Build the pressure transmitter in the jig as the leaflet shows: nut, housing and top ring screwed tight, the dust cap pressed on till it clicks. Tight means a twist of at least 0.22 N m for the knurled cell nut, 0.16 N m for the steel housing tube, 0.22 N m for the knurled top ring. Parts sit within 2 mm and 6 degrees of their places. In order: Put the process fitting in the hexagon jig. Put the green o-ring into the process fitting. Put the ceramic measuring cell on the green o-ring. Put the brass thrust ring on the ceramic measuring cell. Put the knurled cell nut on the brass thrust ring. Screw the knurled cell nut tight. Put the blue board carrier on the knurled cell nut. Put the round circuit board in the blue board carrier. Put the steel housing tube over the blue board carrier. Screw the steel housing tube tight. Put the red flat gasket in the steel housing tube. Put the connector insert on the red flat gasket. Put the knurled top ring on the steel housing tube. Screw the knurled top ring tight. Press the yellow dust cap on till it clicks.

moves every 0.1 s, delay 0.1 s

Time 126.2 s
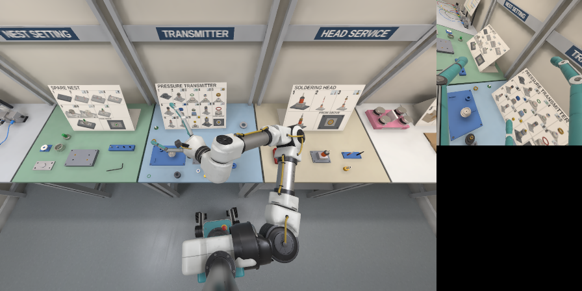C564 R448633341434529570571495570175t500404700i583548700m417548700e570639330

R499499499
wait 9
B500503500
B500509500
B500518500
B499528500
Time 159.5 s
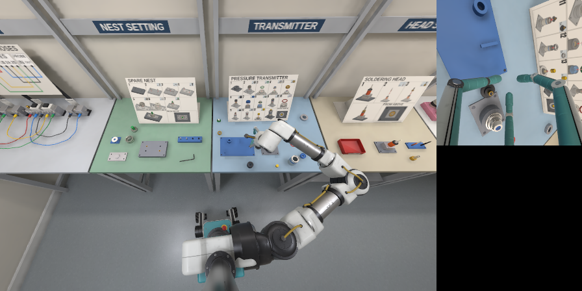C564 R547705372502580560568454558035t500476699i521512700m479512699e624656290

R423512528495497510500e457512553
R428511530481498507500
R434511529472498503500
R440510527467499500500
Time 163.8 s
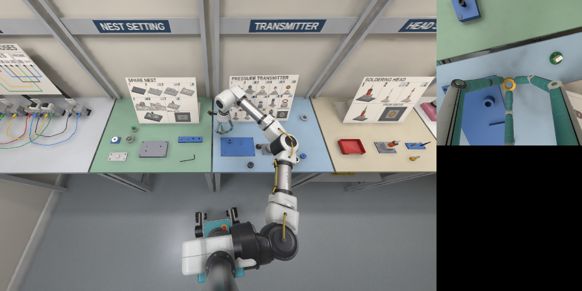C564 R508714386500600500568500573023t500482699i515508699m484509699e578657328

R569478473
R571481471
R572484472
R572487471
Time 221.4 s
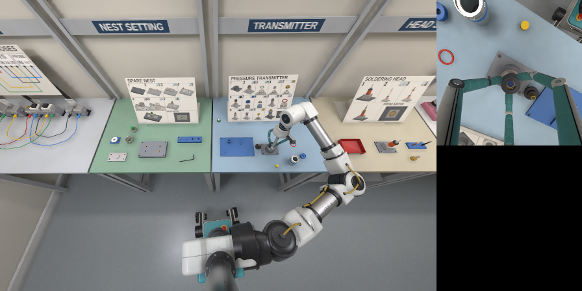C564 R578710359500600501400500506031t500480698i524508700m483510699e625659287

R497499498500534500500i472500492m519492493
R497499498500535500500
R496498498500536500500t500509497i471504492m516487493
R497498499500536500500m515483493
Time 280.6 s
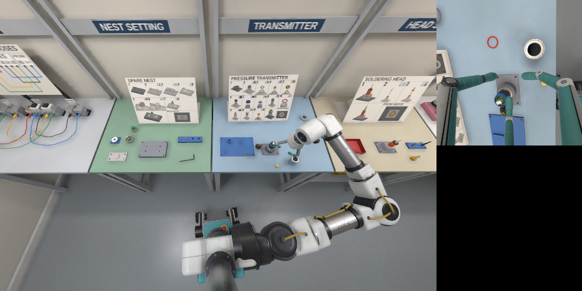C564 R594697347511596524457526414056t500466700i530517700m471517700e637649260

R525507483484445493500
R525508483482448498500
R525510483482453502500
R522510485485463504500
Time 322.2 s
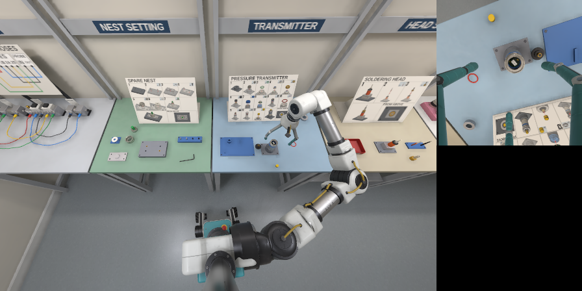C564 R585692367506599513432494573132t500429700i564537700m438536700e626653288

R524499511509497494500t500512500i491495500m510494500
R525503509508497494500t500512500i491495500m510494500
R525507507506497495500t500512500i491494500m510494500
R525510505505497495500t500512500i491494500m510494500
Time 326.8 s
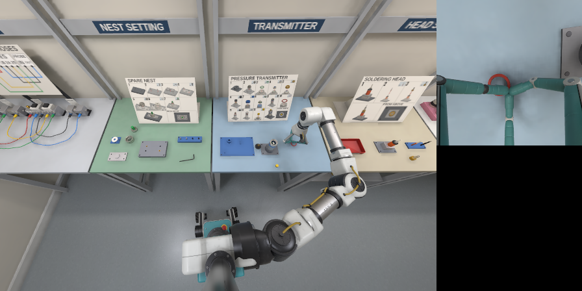C564 R613725370504600497420505560001t500492667i505504667m494503667e627660285

R457443489501494503500
R445447486501493503500
R437454484502492503500
R433464483502493503500
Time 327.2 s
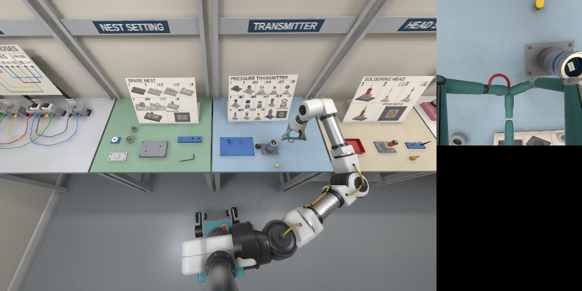C564 R597708367502600500416502554001t500493667i505504667m494503667e626657286

R433476483501494503500e493497512
R441487485501495503500
R454498488500497502500
R469502491
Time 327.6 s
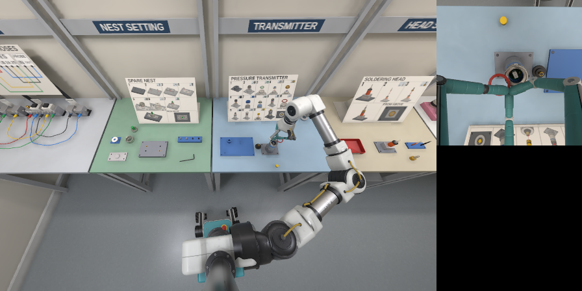C564 R578702363499600501413498549001t500493667i505504667m494503667e624656290

hold
R493501497
Rt500504498i496498498m504498498
hold
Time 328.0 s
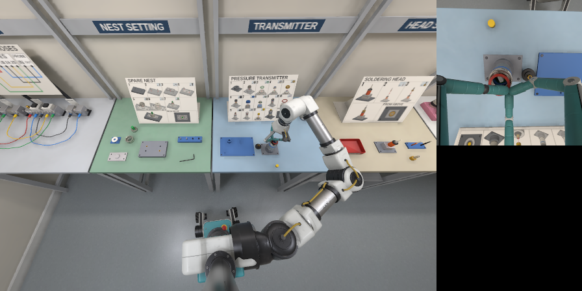C564 R574703361498600501413498549000t500493667i505504667m494503667e624656291

hold
hold
hold
R498499499
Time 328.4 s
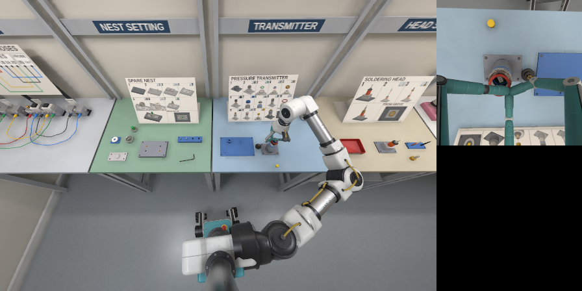C564 R574703362498600501413498549000t500494666i505504667m494503667e624656291

R498500499
R498502499
R499504499
R499506499
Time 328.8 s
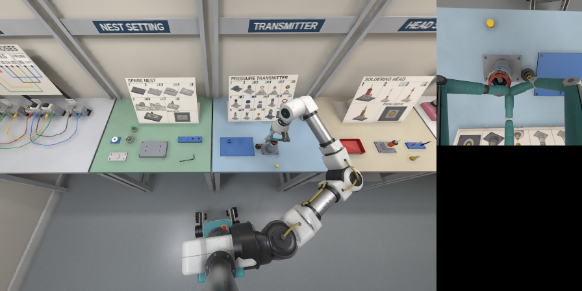C564 R574704362498600501413498549000t500493667i505504667m494503667e624657291

R499506499
R499507499
R499506499
R499505498
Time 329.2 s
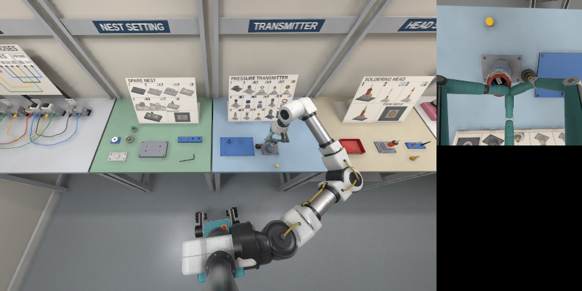C564 R573706362498600501413498549000t500494666i505504666m494504667e624657291

R499504498
R499498499
hold
hold
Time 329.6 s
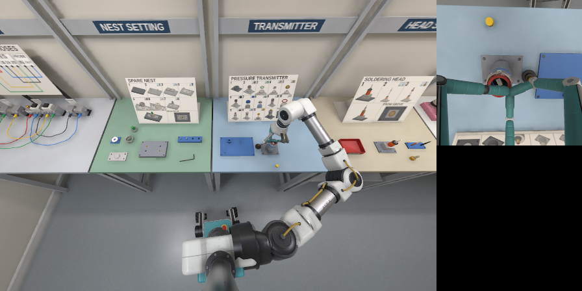C564 R574707362498600501413498549000t500494666i504503666m494504667e624658291

R499498499
hold
hold
hold
R499491499
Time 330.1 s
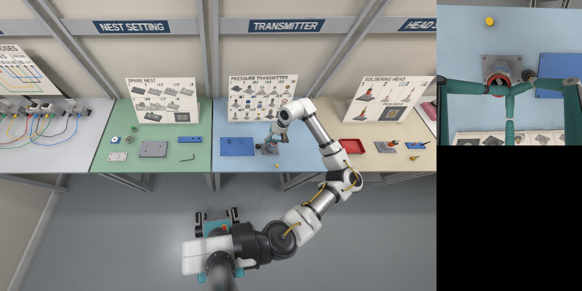C564 R574706362498600501413498549000t500494666i504503666m494504667e624658291

R499485499
R499485498
hold
hold
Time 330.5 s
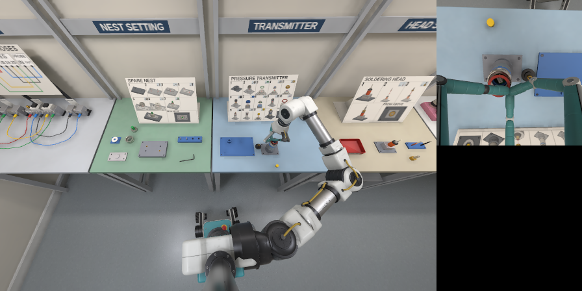C564 R574703362498600501413498549000t500494666i505503666m494505667e624657291

hold
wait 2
R499499500
R498500500
R498503500
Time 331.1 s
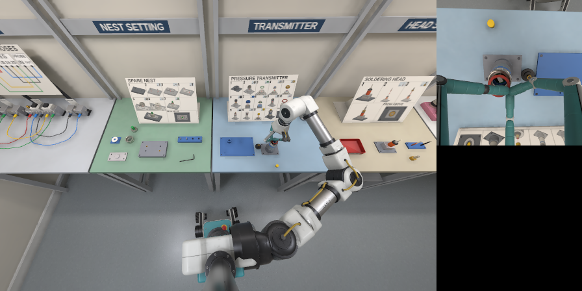C564 R574703362498600501413498549000t500493666i505503666m494505667e623657291

R499505499
R499506499i497498498m504495497
R499506499
R499506499
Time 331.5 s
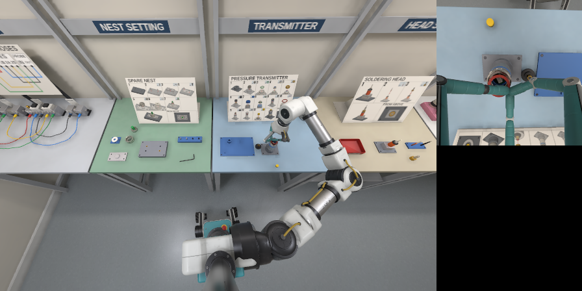C564 R573705362498600501413498549000t500493667i505503666m495504667e624657291

R499506498
R500505498
R499504498
R499498499
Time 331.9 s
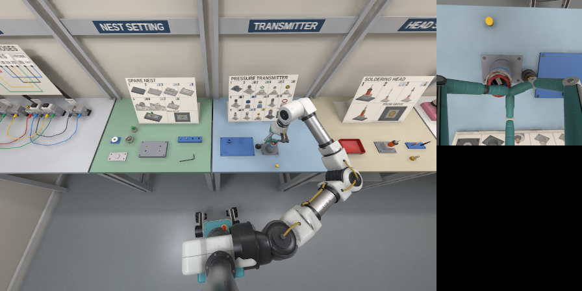C564 R573707362498600501413498549000t500494666i505503666m495505667e624658291

hold
hold
hold
hold
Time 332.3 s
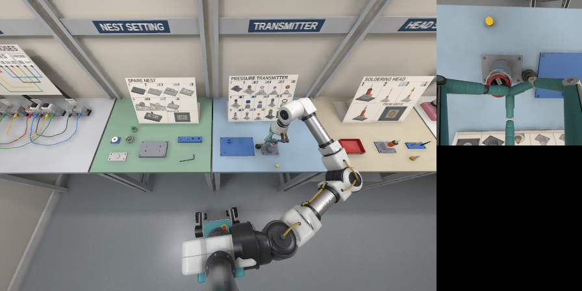C564 R573706362498600501413498549000t500493666i505503666m495505667e624658291

hold
R499492498
R499486498
R499486499
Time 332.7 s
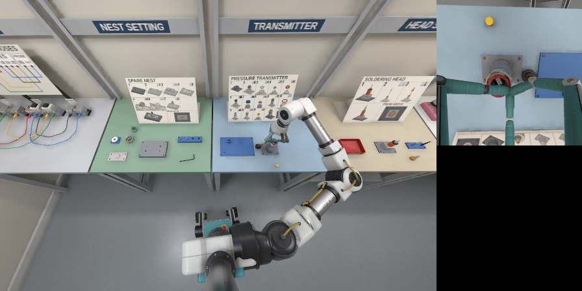C564 R573705362498600501413498549000t500493666i505503666m495504667e624657291

hold
R499495499
hold
hold
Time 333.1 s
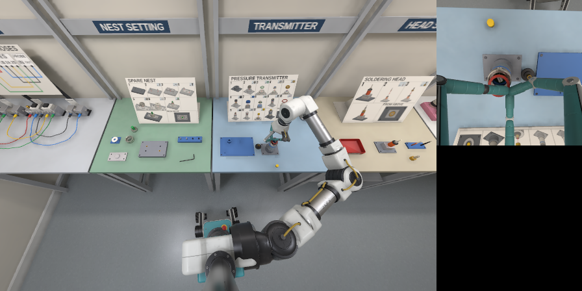C564 R574703362498600501413498549000t500493667i505503666m495504667e623657291

hold
R499499499
R499500499
R499502498
R499504498
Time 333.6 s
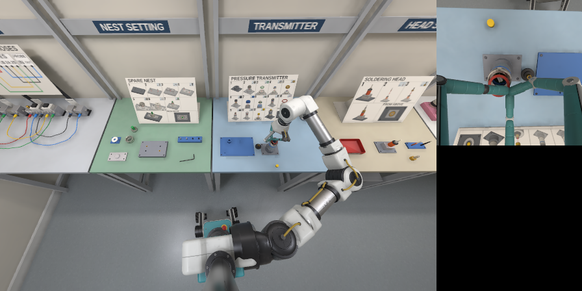C564 R573703362498600501413498549000t500493667i505503666m495504667e623657291

R499505498
R499506499
R499506499
R499506499
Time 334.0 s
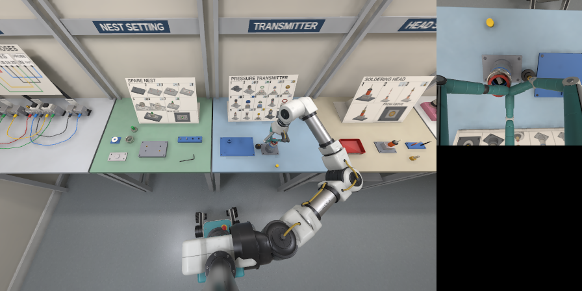C564 R573705362498600501413498549000t500493667i505503666m495504667e624657291

R500505499
R500504499
R499503499
R499498499
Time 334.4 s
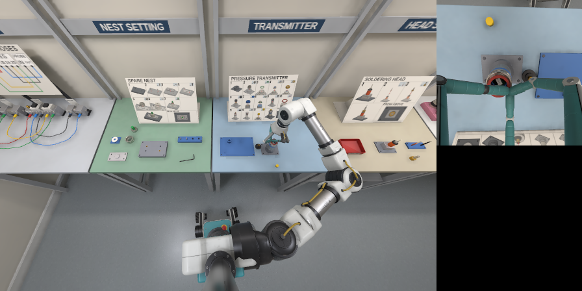C564 R574707362498600501413498549000t500494666i505503666m494505667e624658291

hold
hold
hold
Rt500503499m504494496
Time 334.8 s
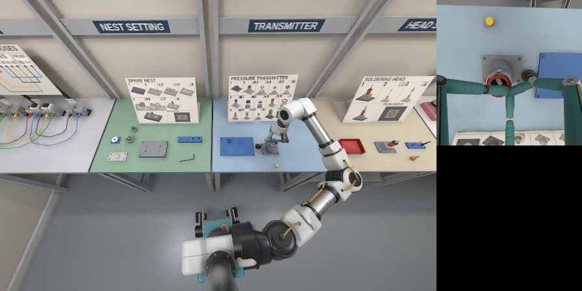C564 R574706362498600501413498549000t500493666i505503666m495505667e624658291

hold
R499499498
R499498497497500501500
R499498497494500502500
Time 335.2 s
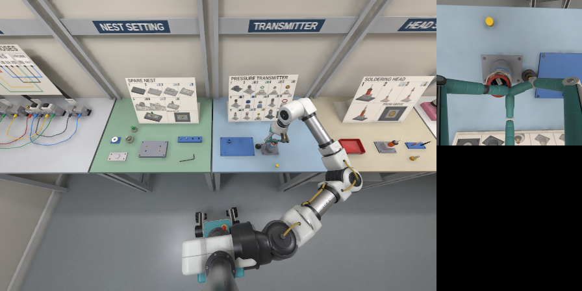C564 R574706362498600501413498549000t500493666i505503666m494504667e624658291

R499498497491500503500
R499499497491500504500
R499499497492500503500
R499500498494500502500e497499504
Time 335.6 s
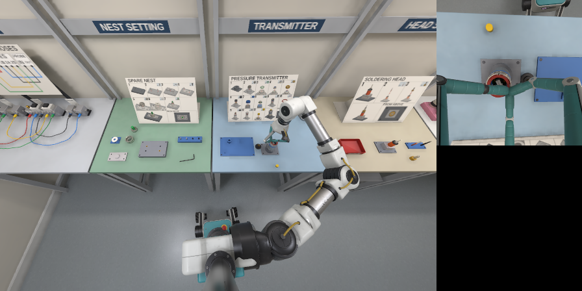C564 R573706360494599490413500549000t500493667i505503666m495504667e622659294

hold
R500501499e501495499
R500501498e501496499
R500501498
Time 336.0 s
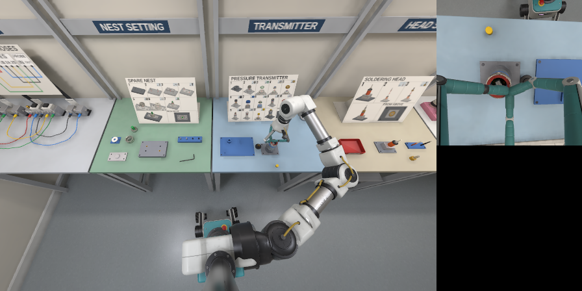C564 R573707360493599487413500549000t500493667i505503666m495504667e621657295

hold
hold
R499499499m503494498
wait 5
Rt500502499i498499499m502496498
Rt500501500i499500500m501499500
Rt500499500i501500500m499500500
